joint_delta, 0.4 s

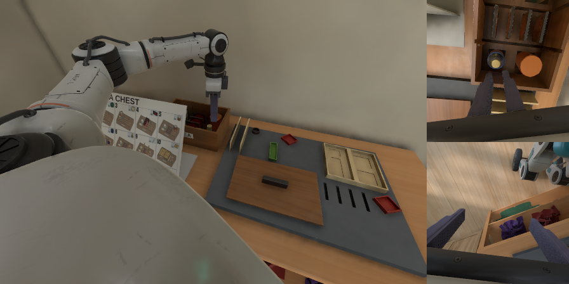R joints 13 99 24 131 -57 111 -132, 251 -351 302, 0 0 -100, 0 100 0, 128. L joints 93 66 -92 78 91 -91 -34, 491 478 138, 0 0 -100, 71 70 0, 20. Torso joints 359. Base. Head 49 44. Camera 124 62 532, 47 54 -69, 75 -66 0

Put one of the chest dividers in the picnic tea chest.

L496462512470499492683500 B500500500
